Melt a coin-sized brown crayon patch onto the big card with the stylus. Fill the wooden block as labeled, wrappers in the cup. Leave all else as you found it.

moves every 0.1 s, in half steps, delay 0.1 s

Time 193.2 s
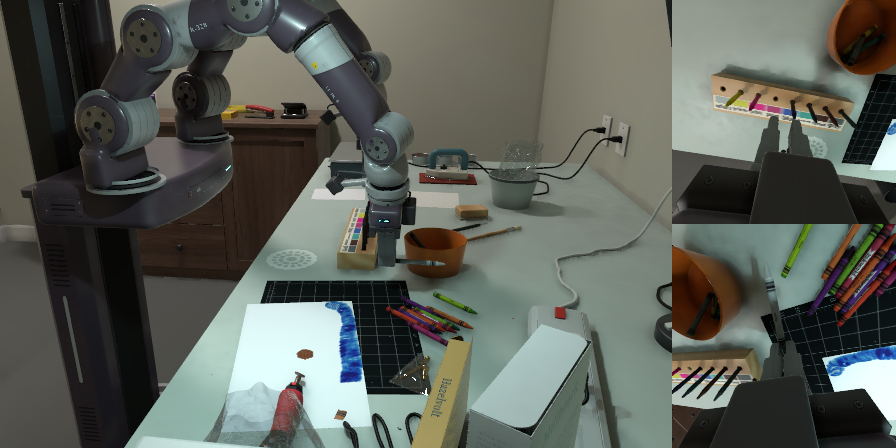C520 R520594461505596527489528405007e468489456 L516578518500600500487500401016e467476542

R474492510509468487500
R476490510509468486500
R476492510509468487500
R476492512509468487500
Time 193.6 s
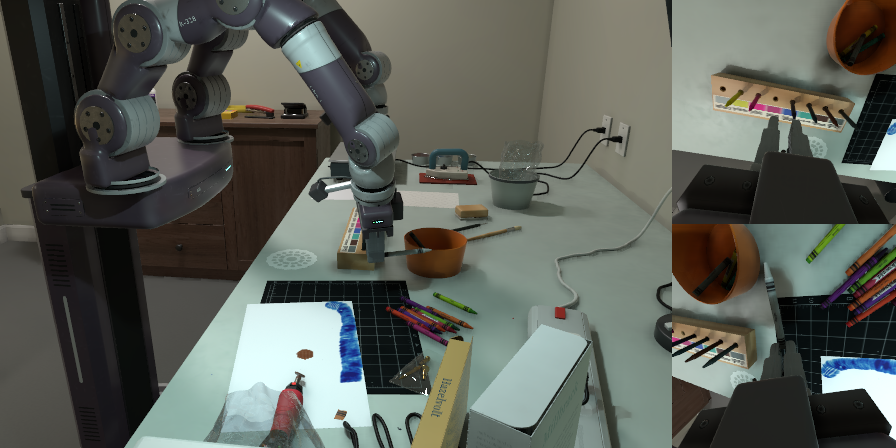C520 R515593463507594534511533406007e466488455 L516578518500600500487500401016e467476542

R477494514509468486500
R477494514509468486500
R477494516508468484500
R476494518508470484500 L494498501498500500503
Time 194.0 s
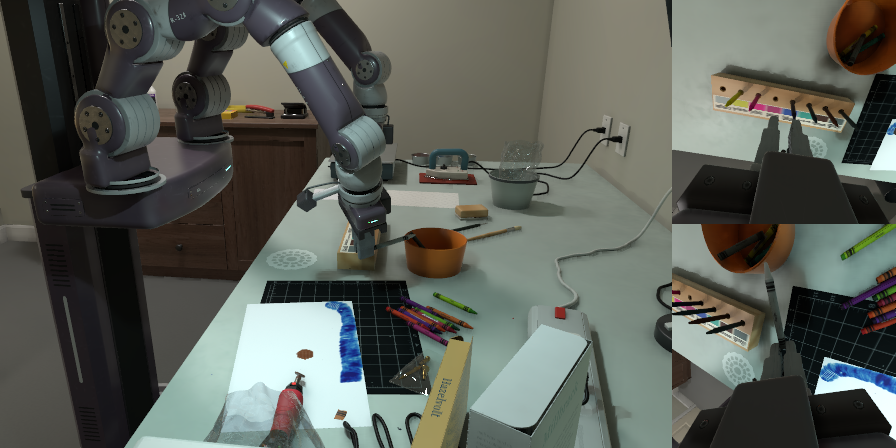C520 R511592465507590542537537415007e463487454 L516578518500600500487500401016e467476542

R478494518508470484500 L482490494484500502500
R478494518508470484500 L470482487470500505503
R476496520508470484500 L463478484466502506500
R476496520508470482500 L465476482464502504500
